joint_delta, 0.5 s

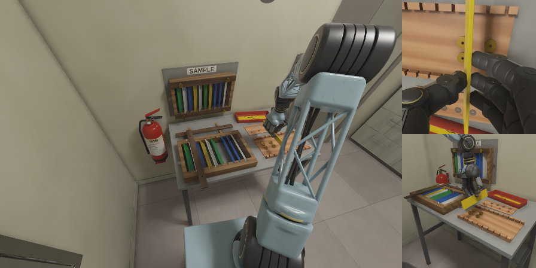R joints 30 30 -1 103 -11 42 -118, 635 -375 143, 3 -17 -99, -10 98 -17, 0, tips 0 -13 176, 30 9 178, 0 10 178, -30 10 178. Torso joints 487. Base. Camera 21 191 796, 71 -10 -70, -15 -99 0

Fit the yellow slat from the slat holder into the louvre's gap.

R317438449622390453729500t500519491i500488495m500487494r500490496 B500500500
